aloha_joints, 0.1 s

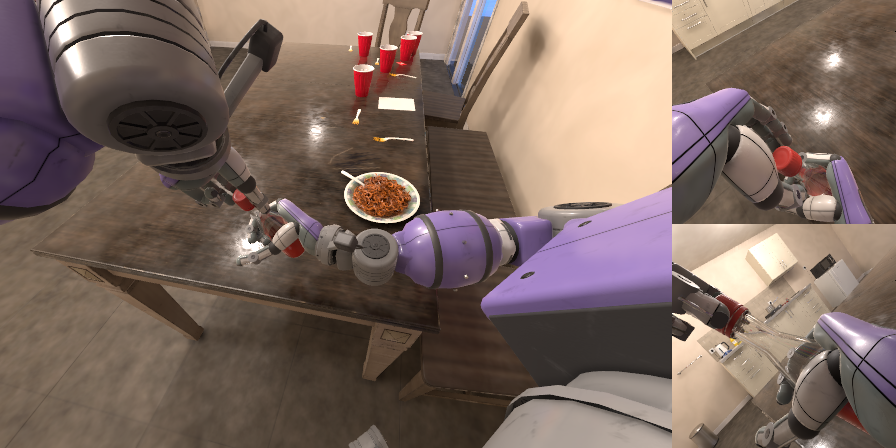R joints 51 60 -58 129 133 27 -8, 470 -59 181, 33 92 -19, 94 -30 18, 11, tips 15 0 124, 19 29 100, 6 24 81, -8 24 80. L joints 128 15 -84 117 68 -99 132, 443 -80 270, 2 -34 -94, -90 -41 13, 46, tips 15 -16 124, 24 -77 125, 7 -78 125, -10 -40 66. Torso joints 388. Camera 165 -44 505, 55 -37 -75, -56 -83 0
[2.236, 0.254, -1.463, 2.050, 1.179, -1.723, 2.297, 0.48, 0.015, -0.016, 0.124, 0.024, -0.077, 0.125, 0.007, -0.078, 0.125, -0.010, -0.040, 0.066, 0.889, 1.045, -1.012, 2.245, 2.316, 0.476, -0.141, 0.12, 0.015, 0.000, 0.124, 0.019, 0.029, 0.100, 0.006, 0.024, 0.081, -0.008, 0.024, 0.080, 0.388]

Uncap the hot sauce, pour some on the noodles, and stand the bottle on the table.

[2.237, 0.254, -1.462, 2.049, 1.180, -1.724, 2.296, 0.47, 0.015, -0.017, 0.124, 0.024, -0.077, 0.125, 0.007, -0.078, 0.125, -0.010, -0.040, 0.066, 0.894, 1.049, -1.017, 2.247, 2.325, 0.477, -0.149, 0.09, 0.012, 0.002, 0.125, 0.018, 0.028, 0.099, 0.007, 0.023, 0.073, -0.007, 0.021, 0.070, 0.388]
